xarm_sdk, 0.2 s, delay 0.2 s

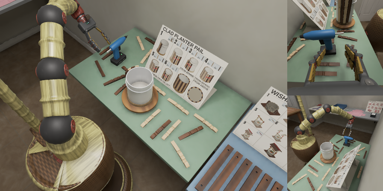R 542 371 120, 4 -80 -60, -100 -5 -1, 74. Base. Camera 23 -472 1001, 40 38 -83, 69 -72 0
arm.set_servo_cartesian([541.6, 370.5, 119.7, -179.2, -53.2, -87.9])
arm.set_gripper_position(477)
base.move(0.0, 0.0, 0.0)

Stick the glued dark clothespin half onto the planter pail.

arm.set_servo_cartesian([446.7, 339.3, 102.8, -179.7, -28.6, -97.7])
arm.set_gripper_position(234)
